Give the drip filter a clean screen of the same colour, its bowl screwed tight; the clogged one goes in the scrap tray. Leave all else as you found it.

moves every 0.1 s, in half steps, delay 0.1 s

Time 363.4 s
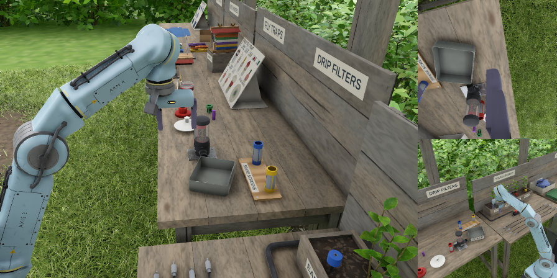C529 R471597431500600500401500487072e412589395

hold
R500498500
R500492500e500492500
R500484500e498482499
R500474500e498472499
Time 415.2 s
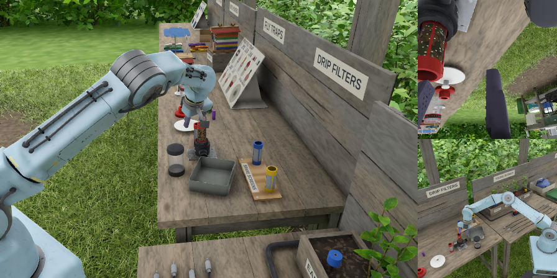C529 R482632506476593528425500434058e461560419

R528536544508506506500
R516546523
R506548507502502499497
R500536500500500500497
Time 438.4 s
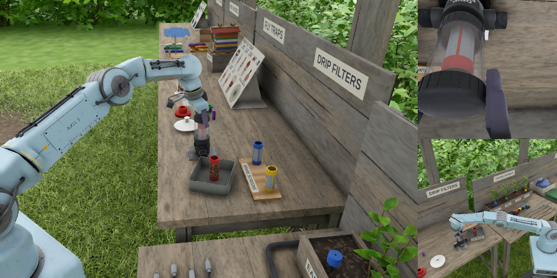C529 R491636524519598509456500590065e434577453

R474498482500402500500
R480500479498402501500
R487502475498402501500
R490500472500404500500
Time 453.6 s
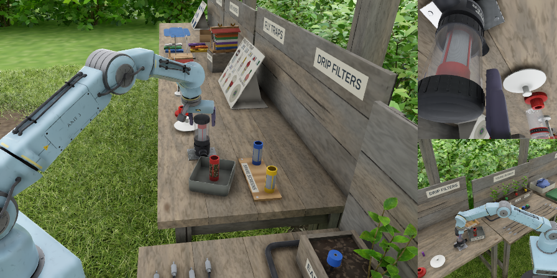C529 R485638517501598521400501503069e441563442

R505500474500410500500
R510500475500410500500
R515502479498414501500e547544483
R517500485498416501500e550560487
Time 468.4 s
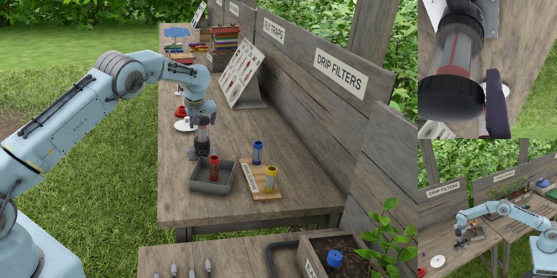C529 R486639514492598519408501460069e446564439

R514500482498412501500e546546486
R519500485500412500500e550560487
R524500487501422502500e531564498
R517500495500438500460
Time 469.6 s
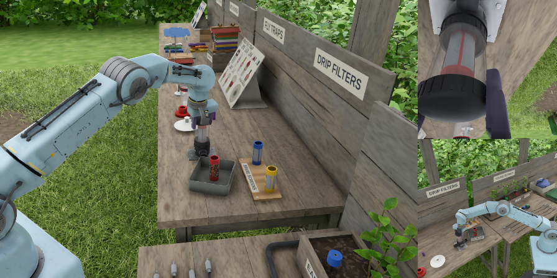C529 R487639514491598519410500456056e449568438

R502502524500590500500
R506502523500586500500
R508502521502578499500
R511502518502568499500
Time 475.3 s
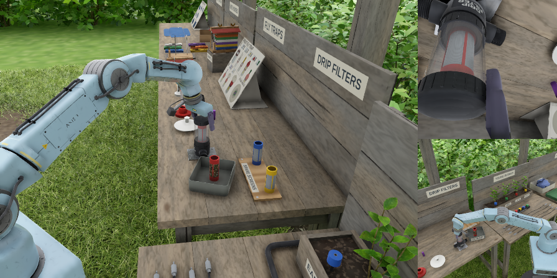C529 R489639522515598515428500570072e435571450

R487446497
R483440484
R474446466
R463458448
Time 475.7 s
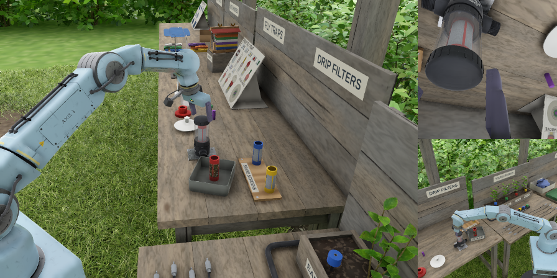C529 R487628521515598515428500570072e432564448

R454466438
R454472436
R460480442
R471486460
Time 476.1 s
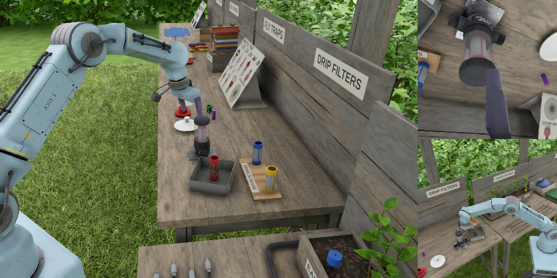C529 R478620509515598515428500570072e423545438

R484494479
R494498491
R499500498
hold
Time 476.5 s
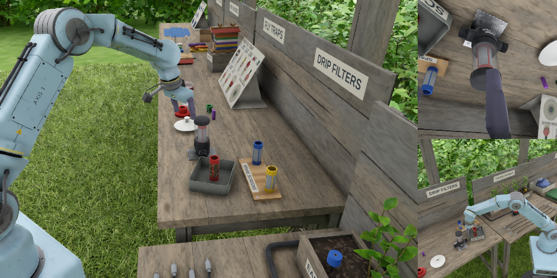C529 R473618503515598515428500570072e420538434

hold
hold
hold
hold
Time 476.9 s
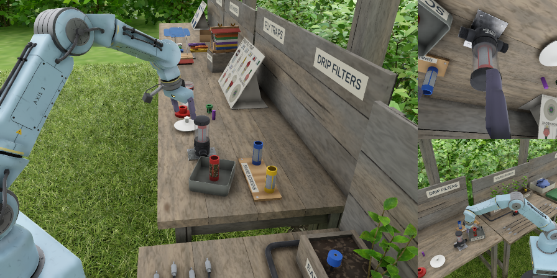C529 R473618503515598515428500570072e420539434

hold
hold
hold
hold
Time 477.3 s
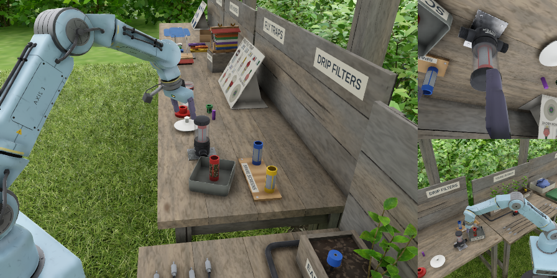C529 R474618503515598515428500570072e420539434

hold
hold
hold
hold
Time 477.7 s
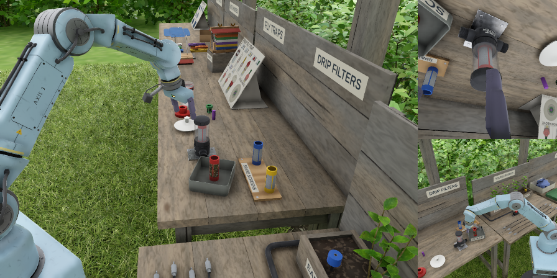C529 R474618503515598515428500570072e420539434

done
